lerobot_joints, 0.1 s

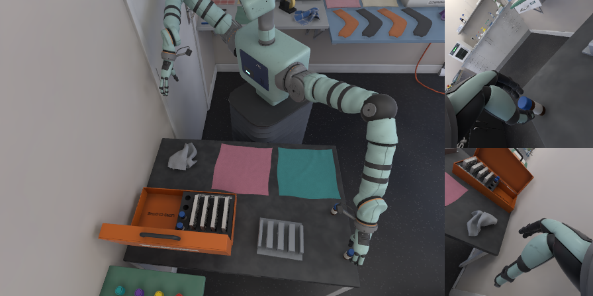R joints -34 136 54 123 113 -46 48, 430 -176 274, 0 0 -100, 86 50 0, 81, tips 13 -10 103, 18 89 104, 3 90 105. L joints 13 116 -71 85 72 0 70, 279 746 66, 3 3 -100, -69 -72 -4, 36, tips 13 -15 104, 17 -63 105, 4 -64 105. Torso joints 244. Base. Camera 709 720 1010, -29 -52 -80, -82 57 -8
{"right_j1.pos": -34.1, "right_j2.pos": 135.6, "right_j3.pos": 53.9, "right_j4.pos": 122.8, "right_j5.pos": 112.7, "right_j6.pos": -46.0, "right_j7.pos": 48.2, "right_grip.pos": 100, "right_thumb_x.pos": 12.6, "right_thumb_y.pos": -10.4, "right_thumb_z.pos": 103.3, "right_index_x.pos": 17.8, "right_index_y.pos": 89.0, "right_index_z.pos": 104.3, "right_middle_x.pos": 3.4, "right_middle_y.pos": 89.6, "right_middle_z.pos": 105.3, "left_j1.pos": 13.4, "left_j2.pos": 116.0, "left_j3.pos": -70.7, "left_j4.pos": 85.0, "left_j5.pos": 72.4, "left_j6.pos": 0.0, "left_j7.pos": 69.8, "left_grip.pos": 45, "left_thumb_x.pos": 13.0, "left_thumb_y.pos": -14.9, "left_thumb_z.pos": 104.4, "left_index_x.pos": 17.4, "left_index_y.pos": -63.4, "left_index_z.pos": 105.2, "left_middle_x.pos": 3.8, "left_middle_y.pos": -63.6, "left_middle_z.pos": 104.8, "t1.pos": 243.7, "forward.pos": 0.0, "left.pos": 0.0, "turn_left.pos": 0.0}

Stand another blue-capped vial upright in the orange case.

{"right_j1.pos": -34.1, "right_j2.pos": 135.6, "right_j3.pos": 53.8, "right_j4.pos": 122.8, "right_j5.pos": 112.7, "right_j6.pos": -46.0, "right_j7.pos": 48.2, "right_grip.pos": 100, "right_thumb_x.pos": 12.6, "right_thumb_y.pos": -10.3, "right_thumb_z.pos": 103.3, "right_index_x.pos": 17.8, "right_index_y.pos": 89.0, "right_index_z.pos": 104.3, "right_middle_x.pos": 3.4, "right_middle_y.pos": 89.6, "right_middle_z.pos": 105.3, "left_j1.pos": 17.2, "left_j2.pos": 115.9, "left_j3.pos": -74.0, "left_j4.pos": 85.3, "left_j5.pos": 71.9, "left_j6.pos": -0.4, "left_j7.pos": 70.0, "left_grip.pos": 33, "left_thumb_x.pos": 13.0, "left_thumb_y.pos": -19.8, "left_thumb_z.pos": 104.4, "left_index_x.pos": 17.4, "left_index_y.pos": -58.4, "left_index_z.pos": 105.2, "left_middle_x.pos": 3.8, "left_middle_y.pos": -59.7, "left_middle_z.pos": 104.8, "t1.pos": 243.7, "forward.pos": 0.0, "left.pos": 0.0, "turn_left.pos": 0.0}
